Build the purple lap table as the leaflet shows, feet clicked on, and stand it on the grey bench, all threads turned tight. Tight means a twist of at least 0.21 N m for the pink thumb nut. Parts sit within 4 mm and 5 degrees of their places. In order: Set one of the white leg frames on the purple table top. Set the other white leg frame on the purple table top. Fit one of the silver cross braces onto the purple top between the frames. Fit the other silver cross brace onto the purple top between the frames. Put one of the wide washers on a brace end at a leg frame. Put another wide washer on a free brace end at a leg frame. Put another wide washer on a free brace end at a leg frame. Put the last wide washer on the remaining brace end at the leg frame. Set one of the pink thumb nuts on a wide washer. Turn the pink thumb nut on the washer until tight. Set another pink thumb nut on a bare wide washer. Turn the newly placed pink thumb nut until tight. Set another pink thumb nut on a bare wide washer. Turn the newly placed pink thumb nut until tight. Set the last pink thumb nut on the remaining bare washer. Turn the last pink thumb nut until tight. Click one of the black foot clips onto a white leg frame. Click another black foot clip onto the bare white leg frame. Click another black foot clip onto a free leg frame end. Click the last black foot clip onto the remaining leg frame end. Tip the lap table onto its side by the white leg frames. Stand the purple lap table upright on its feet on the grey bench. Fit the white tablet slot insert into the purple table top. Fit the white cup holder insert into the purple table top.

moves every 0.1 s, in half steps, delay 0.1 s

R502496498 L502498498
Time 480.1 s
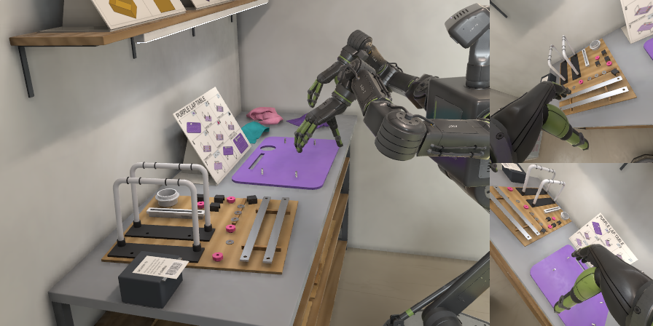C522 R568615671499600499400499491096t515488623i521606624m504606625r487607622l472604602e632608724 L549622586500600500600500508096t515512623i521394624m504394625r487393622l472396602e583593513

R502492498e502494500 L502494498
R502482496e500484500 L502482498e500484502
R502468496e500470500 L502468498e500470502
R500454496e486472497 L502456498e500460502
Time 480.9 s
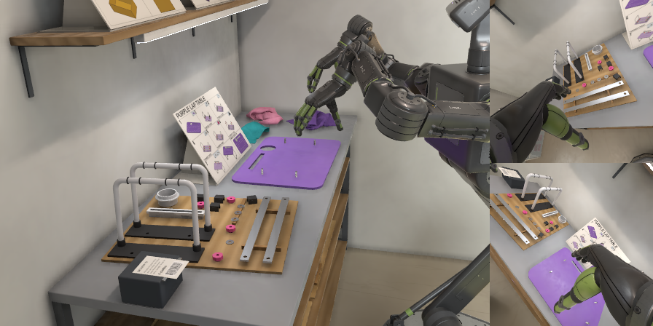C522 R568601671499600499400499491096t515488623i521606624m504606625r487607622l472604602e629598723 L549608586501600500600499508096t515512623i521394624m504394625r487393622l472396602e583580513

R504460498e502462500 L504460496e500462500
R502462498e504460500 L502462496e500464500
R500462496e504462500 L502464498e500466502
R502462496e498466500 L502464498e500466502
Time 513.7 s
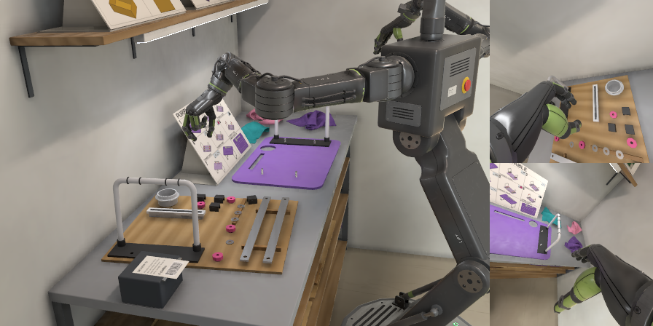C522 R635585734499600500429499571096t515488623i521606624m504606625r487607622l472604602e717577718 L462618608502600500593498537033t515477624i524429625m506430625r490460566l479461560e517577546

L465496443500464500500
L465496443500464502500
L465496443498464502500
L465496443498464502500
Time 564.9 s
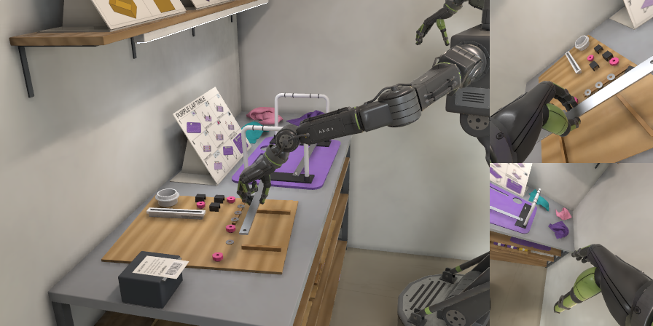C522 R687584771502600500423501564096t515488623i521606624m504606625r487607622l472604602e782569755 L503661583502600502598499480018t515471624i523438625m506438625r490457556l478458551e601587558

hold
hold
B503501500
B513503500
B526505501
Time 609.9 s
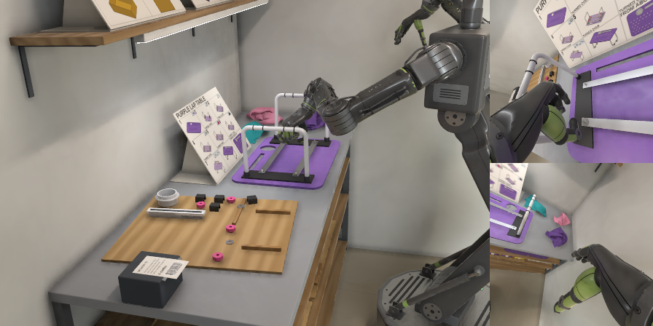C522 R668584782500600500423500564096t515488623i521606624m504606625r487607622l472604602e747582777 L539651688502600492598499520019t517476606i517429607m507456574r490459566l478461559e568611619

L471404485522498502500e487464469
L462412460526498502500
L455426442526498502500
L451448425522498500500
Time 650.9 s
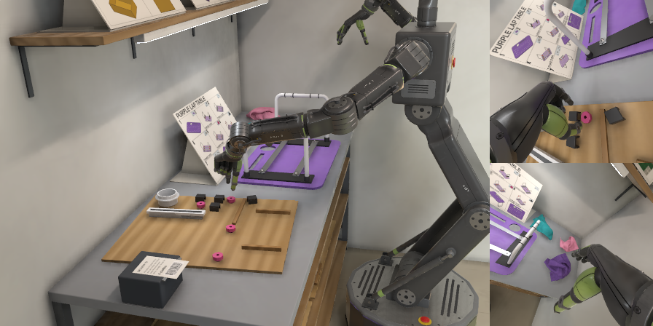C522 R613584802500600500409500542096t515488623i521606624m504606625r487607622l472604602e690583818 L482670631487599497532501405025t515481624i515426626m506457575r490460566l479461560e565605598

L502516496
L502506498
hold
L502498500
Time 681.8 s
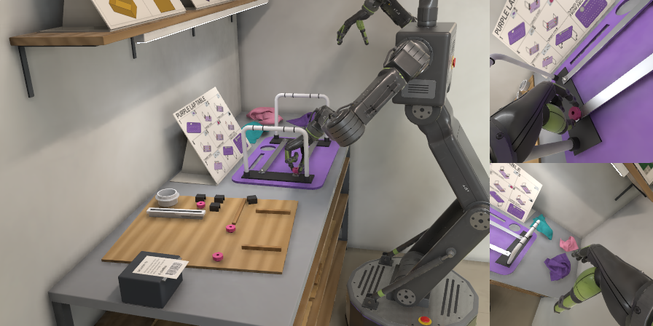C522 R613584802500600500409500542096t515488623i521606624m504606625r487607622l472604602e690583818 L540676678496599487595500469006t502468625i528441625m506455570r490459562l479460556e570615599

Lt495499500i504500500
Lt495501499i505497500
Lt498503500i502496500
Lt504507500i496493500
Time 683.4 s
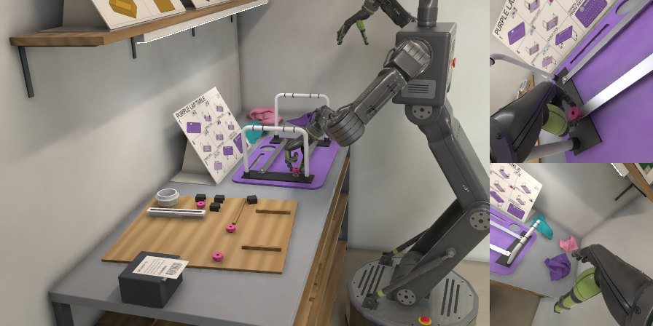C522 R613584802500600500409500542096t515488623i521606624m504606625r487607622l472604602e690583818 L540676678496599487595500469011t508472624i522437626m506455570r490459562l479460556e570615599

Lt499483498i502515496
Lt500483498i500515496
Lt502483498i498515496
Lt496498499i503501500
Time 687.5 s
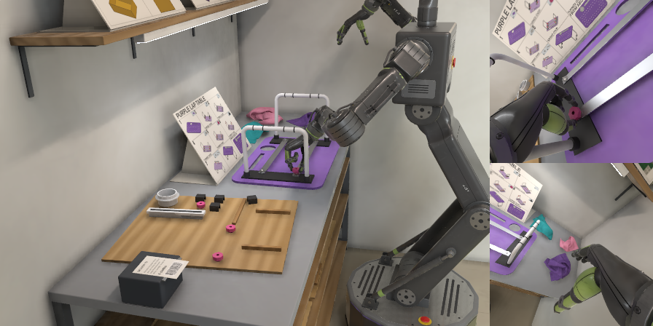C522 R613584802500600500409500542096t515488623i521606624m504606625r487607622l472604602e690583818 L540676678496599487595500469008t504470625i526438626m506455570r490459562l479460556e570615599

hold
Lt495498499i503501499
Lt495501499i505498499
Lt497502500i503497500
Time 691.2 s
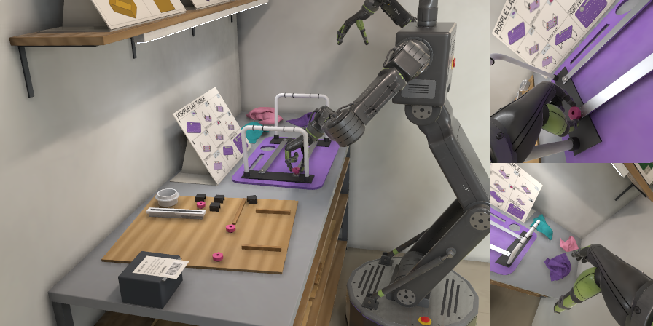C522 R613584802500600500409500542096t515488623i521606624m504606625r487607622l472604602e690583818 L540676678496599487595500469012t508472625i522436626m506455570r490459562l479460556e570615599

Lt499482497i501517495
Lt501482498i499516496
Lt497496500i503503500
Lt497499500i504500500
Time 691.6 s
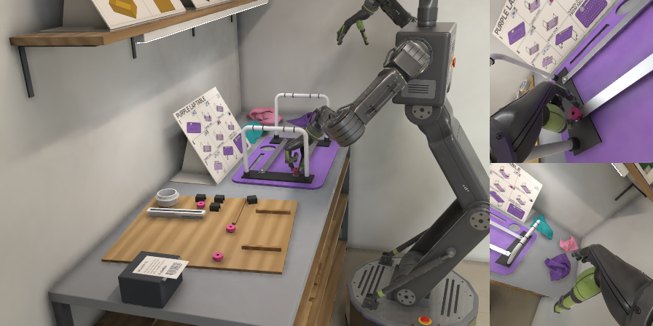C522 R613584802500600500409500542096t515488623i521606624m504606625r487607622l472604602e690583818 L540676678496599487595500469005t500468625i529440626m506455570r490459562l479460556e570615599

Lt496501500i505498500
Lt498502500i502497500
Lt504506500i496494500
Lt512508500i488492500
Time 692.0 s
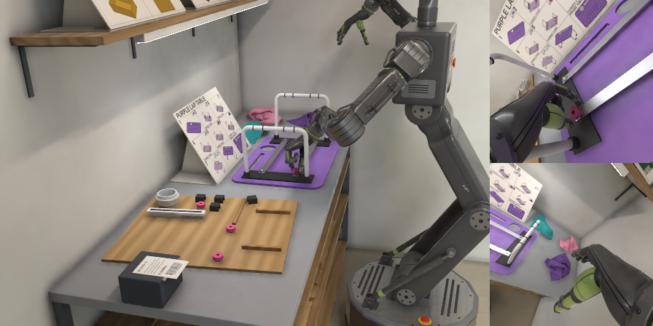C522 R613584802500600500409500542096t515488623i521606624m504606625r487607622l472604602e690583818 L540676678496599487595500469009t498470625i532437626m506455570r490459562l479460556e570615599

Lt516508500i485493500
Lt513504499i488498499
Lt507496499i494505499
Lt503488498i499513498
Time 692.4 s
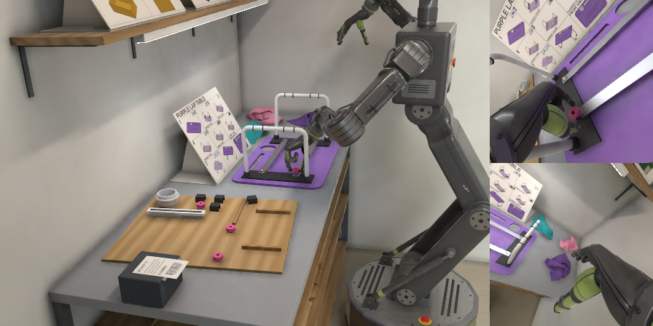C522 R613584802500600500409500542096t515488623i521606624m504606625r487607622l472604602e690583818 L541676678496599487595500469017t514476624i516432625m506455570r490459562l479460556e570615599

Lt502484497i501515497
Lt498486497i502514497
Lt497486497i502514496
Lt497485497i504514496
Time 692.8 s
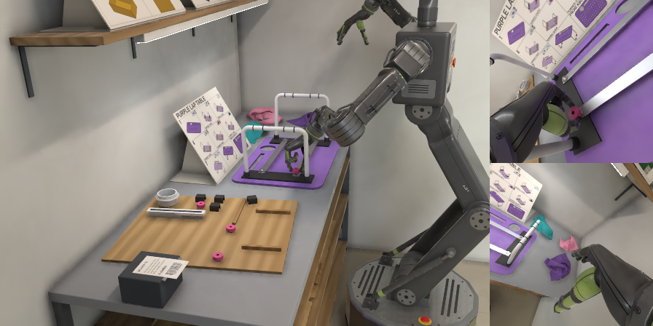C522 R613584802500600500409500542096t515488623i521606624m504606625r487607622l472604602e690583818 L540676678496599487595500469014t513474624i516435626m506455570r490459562l479460556e570615599

Lt497485497i504515496
Lt497484497i504515496
Lt498483497i503515496
Lt499482497i502515496
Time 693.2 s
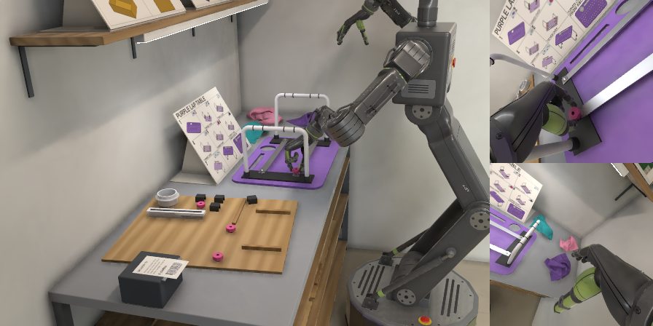C522 R613584802500600500409500542096t515488623i521606624m504606625r487607622l472604602e690583818 L540676678496599487595500469010t506472625i523437626m506455570r490459562l479460556e570615599

Lt501482497i501515496
Li499515496
Lt496498500i504501500
Lt494501500i504498500
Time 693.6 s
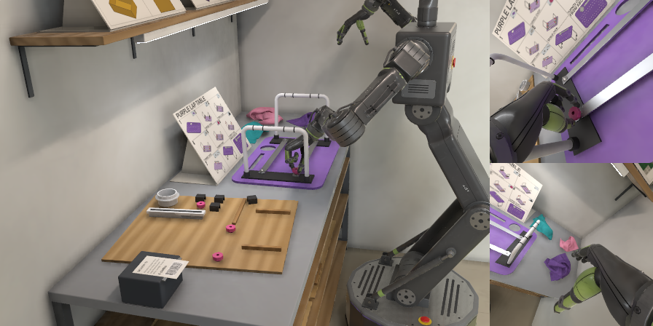C522 R613584802500600500409500542096t515488623i521606624m504606625r487607622l472604602e690583818 L540676678496599488595500469005t501468624i530441625m506455570r490459562l479460556e570615599

Lt495502500i503497500
Lt501505500i499494500
Lt509508500i492492500
Lt515508500i486492500
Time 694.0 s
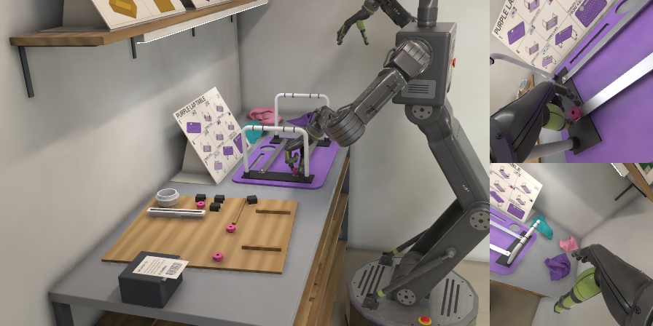C522 R613584802500600500409500542096t515488623i521606624m504606625r487607622l472604602e690583818 L540676678496599487595500469012t500472625i529435626m506455570r490459562l479460556e570615599

Lt515506499i486495500
Lt509499499i491502499
Lt505490498i497510498
Lt502485497i501515497
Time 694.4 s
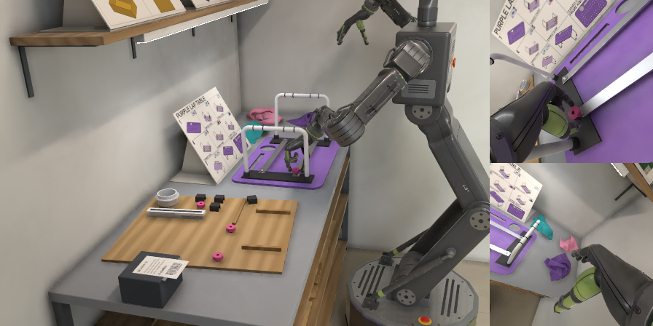C522 R613584802500600500409500542096t515488623i521606624m504606625r487607622l472604602e689583818 L540676678496599487595500469015t514475624i516434625m506455570r490459562l479460556e570615599

Lt499486497i502514497
Lt498487497
Lt497486497i503513496
Lt497486497i504514496
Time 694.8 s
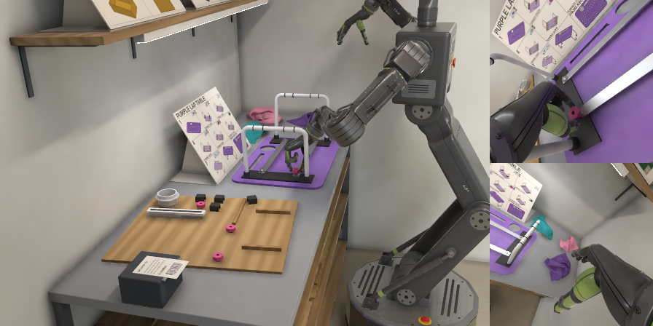C522 R613584802500600500409500542096t515488623i521606624m504606625r487607622l472604602e690583818 L540676678496599487595500469013t513473624i517435625m506455570r490459562l479460556e570615599

Lt497485497i505514496
Lt498484497i504515496
Lt498483497i502515496
Lt500483498i501515496
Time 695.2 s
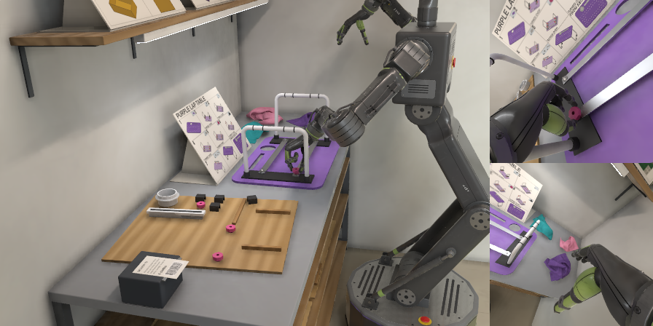C522 R613584802500600500409500542096t515488623i521606624m504606625r487607622l472604602e690583818 L540676678496599487595500469009t505471624i525438625m506455570r490459562l479460556e570615599

Lt501483498i499515496
Lt496496500i504502500
Lt495500500i504499501
Lt495501499i504497500
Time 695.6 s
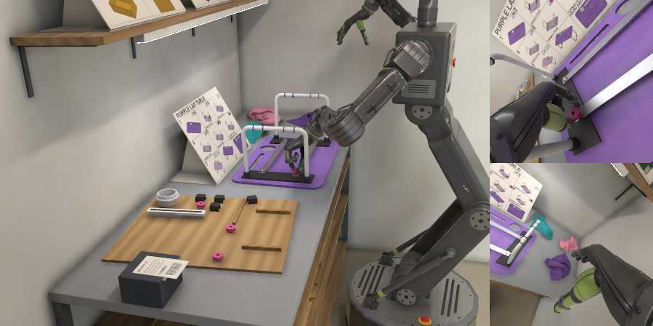C522 R613584802500600500409500542096t515488623i521606624m504606625r487607622l472604602e690583818 L541676678496599487595500469005t499468625i530441626m506455570r490459562l479460556e570615599

Lt499503500i501496500
Lt506507500i495493500
Lt513509500i488492500
Lt516508500i485493500
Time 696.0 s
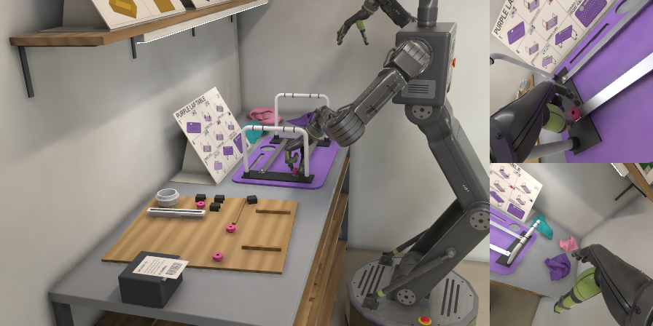C522 R613584802500600500409500542096t515488623i521606624m504606625r487607622l472604602e690583818 L540676678496599487595500469014t503474625i527433626m506455570r490459562l479460556e570615599

Lt512502499i489499499
Lt506494499i495507499
Lt502486498i499514498
Lt501485497i501515497
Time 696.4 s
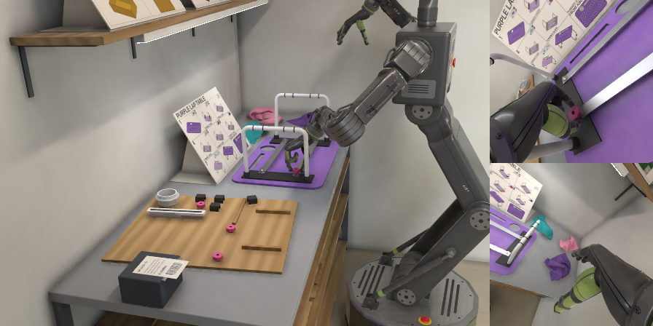C522 R613584802500600500409500542096t515488623i521606624m504606625r487607622l472604602e690583818 L540676678496599487595500469014t515474624i516435625m506455570r490459562l479460556e570615599

Lt498487497
Lt497487497i503513496
Lt497486497i504514496
L500500496t497485497i505514496
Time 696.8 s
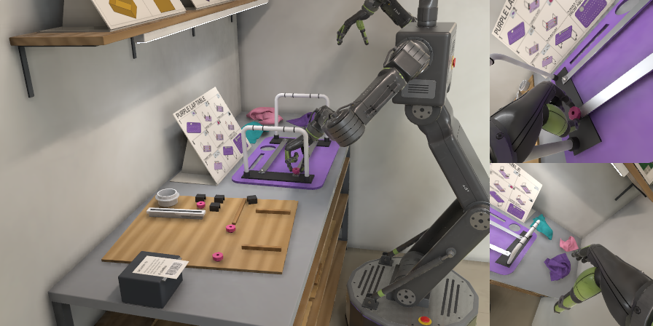C522 R613584802500600500409500542096t515488623i521606624m504606625r487607622l472604602e690583818 L540676678496599487595500469012t512473624i517436625m506455570r490459562l479460556e570615599

Lt497484497i505514496
Lt497483497i503515496
Lt498482497i502515496
Lt500482498i500515496
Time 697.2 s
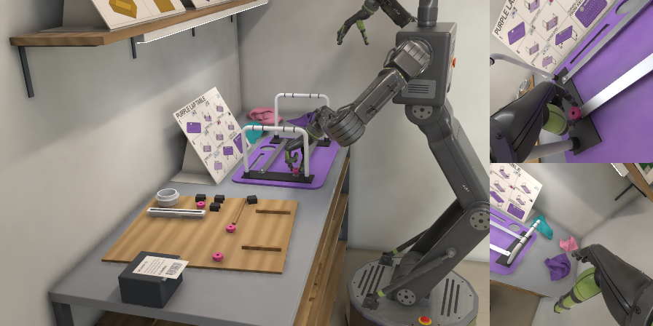C522 R613584802500600500409500542096t515488623i521606624m504606625r487607622l472604602e690583818 L540676678496599487595500469008t505470625i525438626m506455570r490459562l479460556e570615599

Li499515496
Lt496498500i504501500
Lt495501499i505498500
Lt496502499i503496500
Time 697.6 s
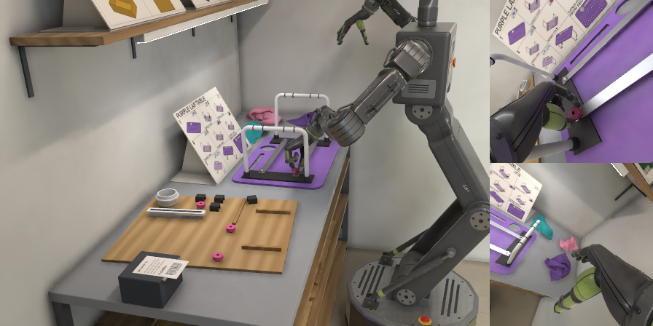C522 R613584802500600500409500542096t515488623i521606624m504606625r487607622l472604602e690583818 L540676678496599487595500469005t499468625i531441625m506455570r490459562l479460556e570615599

Lt502506500i497493500
Lt510509500i490492500
Lt515508500i485492500
Lt514504500i487497500
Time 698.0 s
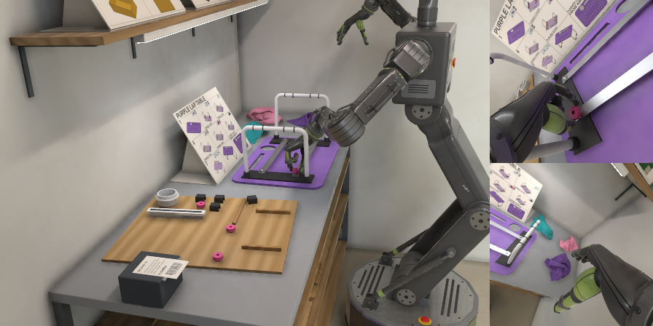C522 R613584802500600500409500542096t515488623i521606624m504606625r487607622l472604602e690583818 L540677678496599487595500469017t507476625i523432626m506455570r490459562l479460556e570615599

Lt508497499i492503499
Lt504489498i498511498
Lt502485497i501515497
Lt498486497i502514497
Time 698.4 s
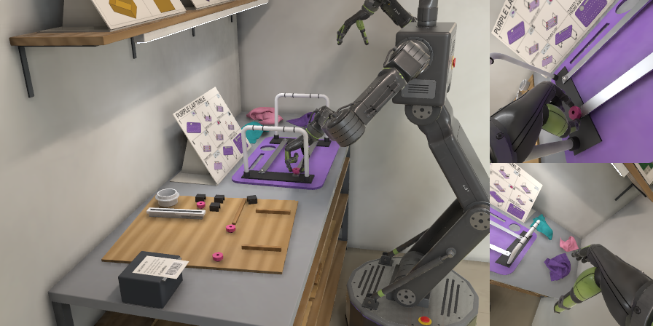C522 R613584802500600500409500542096t515488623i521606624m504606625r487607622l472604602e690583818 L540677678496599487595500469013t514473624i516434625m506455570r490459562l479460556e570615599

Li503514497
Lt497486497
Li504514496
Lt497484497i504515496
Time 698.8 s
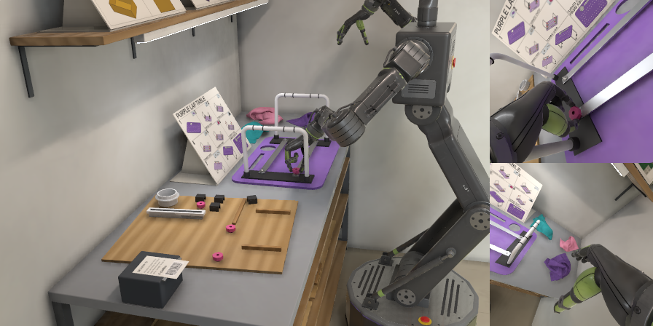C522 R613584802500600500409500542096t515488623i521606624m504606625r487607622l472604602e690583818 L540676678496599487595500469013t511473624i518435626m506455570r490459562l479460556e570615599

Lt497483497i504515496
Lt498482498i503516496
Li501516496
Lt501483498i499516496
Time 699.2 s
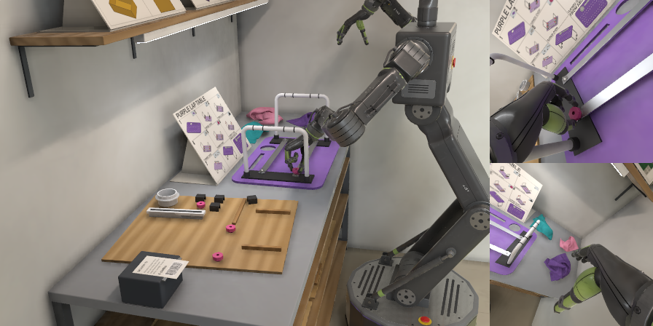C522 R613584802500600500409500542096t515488623i521606624m504606625r487607622l472604602e690583818 L540676678496599487595500469008t503470625i527439626m506455570r490459562l479460556e570615599

L502500498t496497499i503502499
Lt494500499i504500499
Li504498500
Lt500504500i500496500
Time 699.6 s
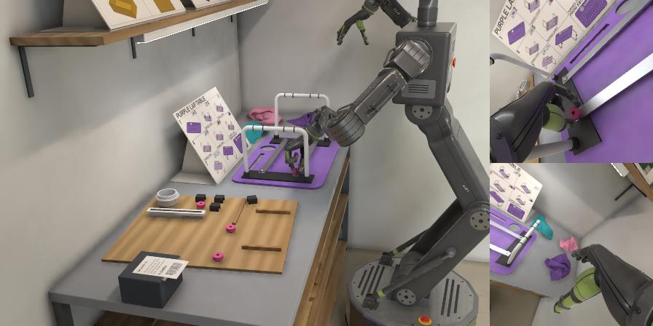C522 R613584802500600500409500542096t515488623i521606624m504606625r487607622l472604602e690583818 L540677678496599487595500469006t497468624i532439625m506455570r490459562l479460556e570615599

Lt508507500i493492500
Lt514509500i486492500
Lt515507500i485494500
Lt510501500i490500500
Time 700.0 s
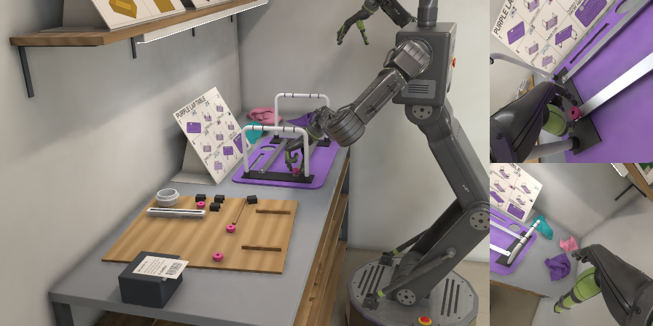C522 R613584802500600500409500542096t515488623i521606624m504606625r487607622l472604602e690583818 L540677678496599487595500469019t510477624i520431626m506455570r490459562l479460556e570615599

Lt505492499i496508499
Lt503485497i501515497
Lt499485497i502516497
Li502514496
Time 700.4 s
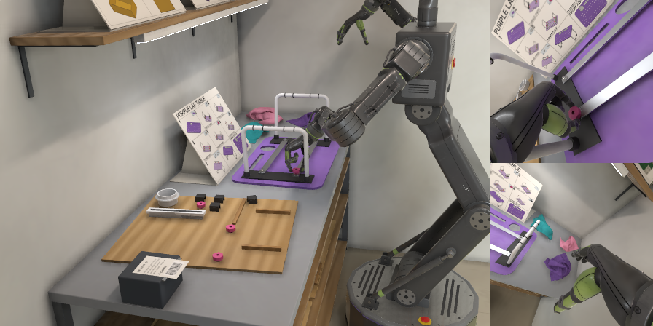C522 R613584802500600500409500542096t515488623i521606624m504606625r487607622l472604602e690583818 L540677678496599487595500469013t513473624i516435626m506455570r490459562l479460556e570615599

Lt498486497i503514496
Lt498486497i504514496
Lt497485497i505514496
Lt497483497i504515496
Lt498483497i503516495
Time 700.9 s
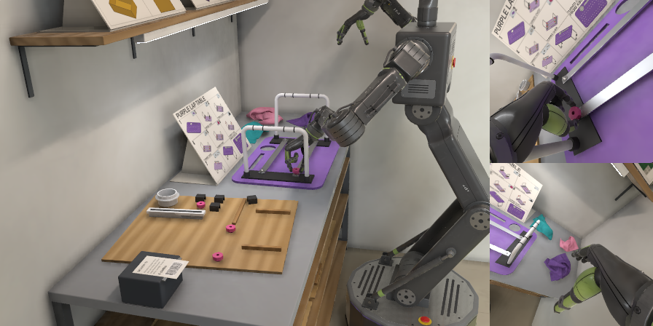C522 R613584802500600500409500542096t515488623i521606624m504606625r487607622l472604602e690583818 L540677678496599487595500469012t509472624i521436626m506455570r490459562l479460556e570615599

Lt499482498i501516496
Li500516496
Lt495496500i503504500
Lt495498499i504501499
